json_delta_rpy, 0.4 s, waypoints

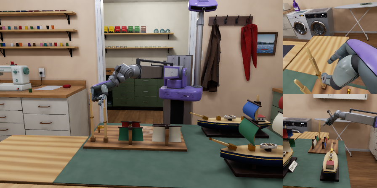R 940 -212 185, 68 17 -71, 24 -97 0, 12, tips 15 26 122, 15 70 123, 7 36 87, -8 31 78, -18 32 70. Base. Camera 1688 287 406, -92 -33 -20, -34 94 0

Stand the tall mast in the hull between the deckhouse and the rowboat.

{"arm": {"position": {"x": 40.4, "y": 10.4, "z": -18.6}, "rotation": {"roll": 0.1, "pitch": -0.4, "yaw": -0.3}, "thumb": {"thumb_x": 0.1, "thumb_y": -0.1, "thumb_z": 0.0}, "index": {"index_x": 0.0, "index_y": -0.4, "index_z": 0.1}, "middle": {"middle_x": 0.0, "middle_y": -0.1, "middle_z": 0.0}, "ring": {"ring_x": 0.0, "ring_y": -0.2, "ring_z": -0.4}, "little": {"little_x": 0.3, "little_y": 0.1, "little_z": 0.5}}}
